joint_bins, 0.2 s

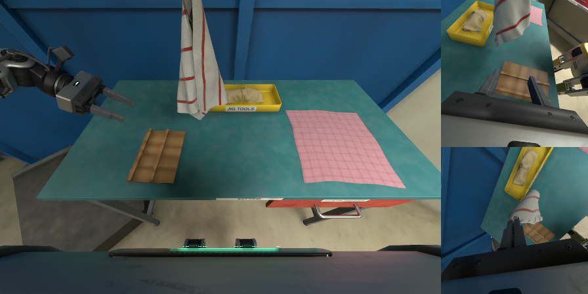R joints 118 -2 -74 63 86 -104 113, 489 57 1271, 42 3 -91, -67 -66 -33, 2. L joints 81 70 -90 83 -36 74 -90, 450 283 1009, 1 -82 -57, -100 -1 0, 59. Torso joints 436. Base. Head 0 55. Camera 112 0 1298, 57 0 -82, 0 -100 0

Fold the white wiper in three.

128 128 130 128 127 127 155 0 128 128 128 128 128 128 128 136 128 128 128 128 128 128
